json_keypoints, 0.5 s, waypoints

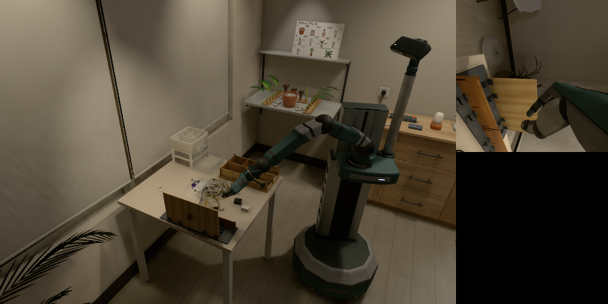R 459 -691 200, -14 -71 -68, 95 -30 11, 2, tips 15 34 124, 16 60 125, 6 43 74. Base. Camera 1644 -453 1151, -85 -16 -51, -18 98 0
{"arm": {"points": [475.8, -605.0, 281.8, 448.2, -687.4, 198.3, 469.3, -694.0, 200.8], "thumb": [15.0, 34.3, 124.1], "index": [15.8, 59.9, 125.5], "middle": [6.3, 43.3, 74.3]}, "base": [0.0, 0.0, 0.000]}

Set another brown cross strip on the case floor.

{"arm": {"points": [493.0, -613.5, 186.8, 467.0, -699.4, 106.4, 488.7, -705.4, 109.0], "thumb": [15.2, 35.0, 124.2], "index": [15.6, 59.5, 125.4], "middle": [6.3, 43.5, 74.1]}}
